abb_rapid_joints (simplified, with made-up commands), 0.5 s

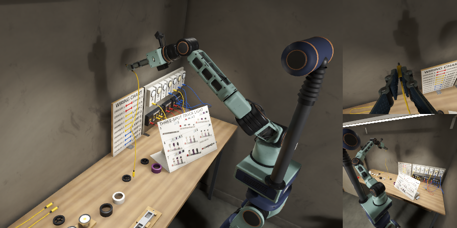R joints -95 62 -119 73 71 63 -4, 550 430 649, 85 18 -49, 21 -98 0, 11. Torso joints 424. Base. Camera -287 1158 1036, 56 -68 -48, -73 -67 10
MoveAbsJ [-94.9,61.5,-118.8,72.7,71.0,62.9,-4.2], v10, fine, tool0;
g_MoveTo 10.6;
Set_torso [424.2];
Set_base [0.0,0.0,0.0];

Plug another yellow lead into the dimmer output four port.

MoveAbsJ [-87.6,68.1,-116.6,63.7,76.5,49.8,2.8], v200, fine, tool0;
g_MoveTo 0.0;
Set_base [0.2,0.1,0.0];
